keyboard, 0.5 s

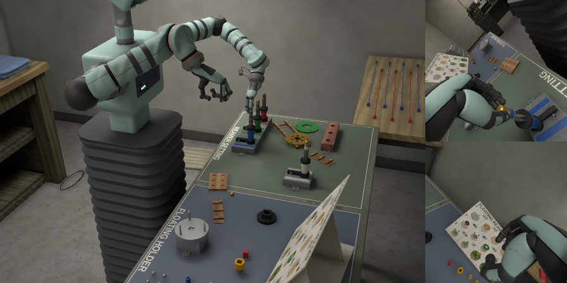R -11 559 1222, 0 100 0, 94 0 -35, 14, tips 14 21 91, 14 58 92, 5 36 62. L 129 870 1817, 0 100 1, 27 -1 96, 11, tips 13 -28 104, 20 -50 106, 5 -52 105. Base. Camera 1952, -2 49 87, 100 3 0

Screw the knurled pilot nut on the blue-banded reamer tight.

R> d1 f1 s1 L> f1 s1 i1 q47 z8 thumb -1 4 0 index 0 -5 0 middle 0 -3 0
